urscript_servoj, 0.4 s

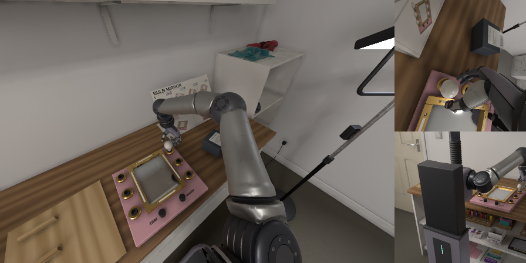R joints 123 34 34 75 -54 -76 140, 552 -238 108, 20 44 -88, -48 -73 -48, 51, tips 12 7 105, 20 71 106, 5 71 105, -8 34 54. Torso joints 701. Base. Head -40 43. Camera 114 -55 600, 56 -47 -68, -64 -76 0
servoj([2.1535, 0.5957, 0.5862, 1.3032, -0.9406, -1.3329, 2.4485])
rq_move(94)
set_thumb([0.012, 0.007, 0.105])
set_index([0.020, 0.071, 0.106])
set_middle([0.005, 0.071, 0.105])
set_ring([-0.008, 0.034, 0.054])
set_torso([0.701])
set_base([0.000, 0.000, 0.0000])
set_head([-0.6998, 0.7488])

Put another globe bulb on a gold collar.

servoj([2.2097, 0.6278, 0.6319, 1.3097, -1.0174, -1.3960, 2.0784])
rq_move(97)
set_ring([-0.009, 0.034, 0.055])
set_base([0.000, 0.000, 0.0001])
